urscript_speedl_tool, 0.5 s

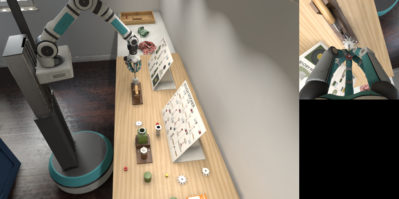R -131 897 1337, 0 100 0, -18 0 98, 16, tips 0 -16 146, 15 -5 146, 10 13 146, -9 13 146, -14 -5 146. Base. Camera 1059, -1 67 74, 100 2 0

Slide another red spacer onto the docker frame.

speedl(in_tool([0.000, 0.000, 0.074, 0.00, 0.00, 0.00]), a=5)
rq_move(253)
set_thumb([0.000, 0.000, 0.000])
set_index([0.000, 0.000, 0.000])
set_middle([0.000, 0.000, 0.000])
set_ring([0.000, 0.000, 0.000])
set_little([0.000, 0.000, 0.000])
set_base([0.000, 0.000, 0.000])
